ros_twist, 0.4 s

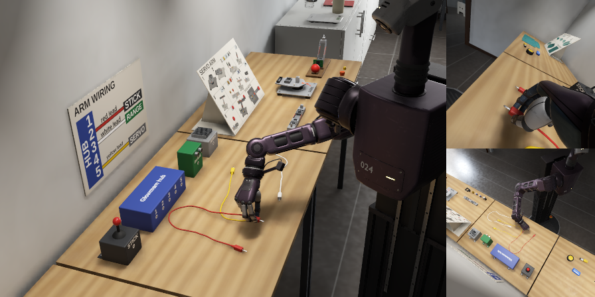R 144 -380 53, -7 20 -98, 95 30 -1, 9, tips 12 29 104, 20 51 105, 5 51 105, -8 34 49, -18 34 44. Base. Camera 971 540 1003, -53 -68 -50, -78 63 -4

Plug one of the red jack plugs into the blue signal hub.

twist: {linear: {x: 0.024, y: -0.032, z: 0.043}, angular: {x: 0.01, y: 0.00, z: -0.42}}
gripper: {position: 0.000}
thumb: {thumb_x: 0.000, thumb_y: 0.000, thumb_z: 0.000}
index: {index_x: 0.000, index_y: 0.000, index_z: 0.000}
middle: {middle_x: 0.000, middle_y: 0.000, middle_z: 0.000}
ring: {ring_x: 0.000, ring_y: 0.002, ring_z: -0.002}
little: {little_x: -0.001, little_y: 0.003, little_z: -0.001}
cmd_vel: {linear: {x: 0.000, y: 0.000}, angular: {z: 0.000}}
